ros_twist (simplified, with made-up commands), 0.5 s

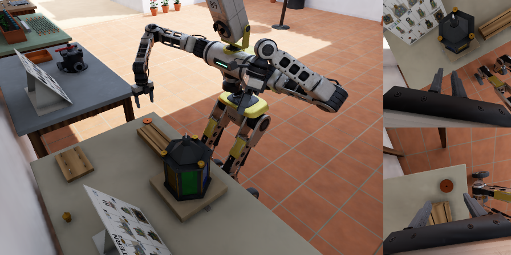R 402 -285 129, -1 0 -100, -100 -5 1, 76. L 347 340 388, 39 0 -92, -65 -71 -27, 20. Base. Camera 915 806 873, -48 -63 -62, -79 62 -1

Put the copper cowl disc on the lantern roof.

right_twist: {linear: {x: -0.001, y: -0.007, z: -0.119}, angular: {x: 0.00, y: 0.00, z: 0.00}}
right_gripper: {position: 0.076}
left_twist: {linear: {x: 0.000, y: 0.000, z: 0.000}, angular: {x: 0.00, y: 0.00, z: 0.00}}
left_gripper: {position: 0.020}
cmd_vel: {linear: {x: 0.000, y: 0.000}, angular: {z: 0.000}}
